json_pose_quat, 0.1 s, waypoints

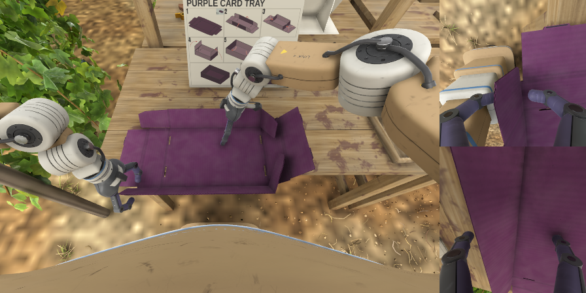R 496 -10 29, 16 27 -95, -99 -2 -17, 126, tips 0 -75 146, 0 76 146. L 250 248 22, -1 -18 -98, 100 -7 0, 44, tips 0 31 131, 0 -29 130. Base. Head 0 60. Camera 85 2 579, 50 0 -87, 0 -100 0
{"right": {"position": [0.496, -0.010, 0.029], "rotation": [0.156, -0.712, 0.684, 0.038], "gripper": 0.126, "thumb": [0.000, -0.075, 0.146], "index": [0.000, 0.076, 0.146]}, "left": {"position": [0.250, 0.248, 0.022], "rotation": [0.060, 0.730, 0.678, -0.065], "gripper": 0.044, "thumb": [0.000, 0.031, 0.131], "index": [0.000, -0.029, 0.130]}, "base": [0.000, 0.000, 0.000], "head": [-0.001, 1.049]}

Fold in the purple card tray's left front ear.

{"right": {"position": [0.495, -0.011, 0.019], "rotation": [0.160, -0.710, 0.685, 0.029], "index": [0.000, 0.074, 0.147]}, "left": {"position": [0.254, 0.249, 0.018], "rotation": [0.062, 0.729, 0.679, -0.064], "gripper": 0.048, "thumb": [0.000, 0.032, 0.131], "index": [0.000, -0.032, 0.130]}, "head": [-0.007, 1.045]}
